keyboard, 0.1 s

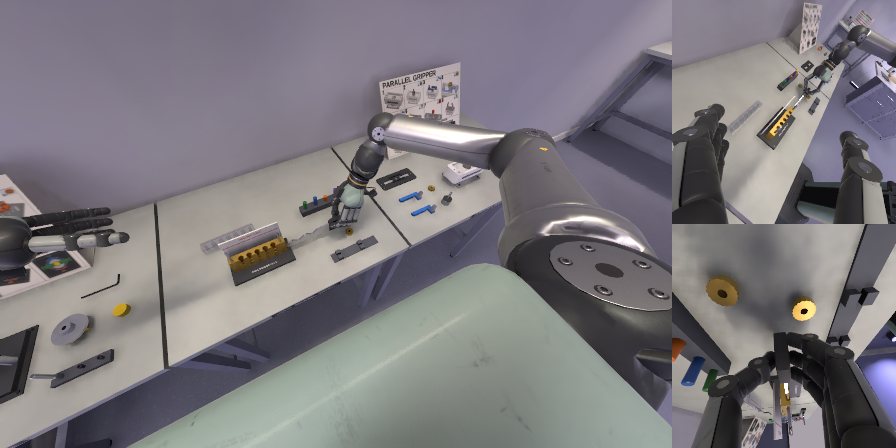R 6 594 434, -36 90 -24, 46 -5 -88, 8, tips 0 -15 145, 23 10 147, 0 11 147, -23 11 147. L -420 345 230, 62 52 58, 78 -39 -49, 126, tips 0 76 145, 23 -74 147, 0 -74 147, -23 -74 147. Base. Camera 653, 0 82 58, 100 0 0

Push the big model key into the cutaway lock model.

R> a3 s1 x8
